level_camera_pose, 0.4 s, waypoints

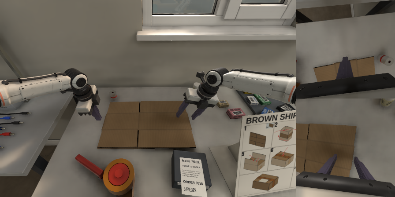R 188 523 439, -22 97 13, 97 22 0, 70. L -248 534 435, 4 99 13, -1 -13 99, 0. Base. Head 0 43. Camera 576, 0 68 73, 100 0 0
R547631360478597513597522500070 L438634359504599513499487599000 B500500500 E500500

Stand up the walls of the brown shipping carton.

R547637360478597513597522500070 L438641359503599513499487599000
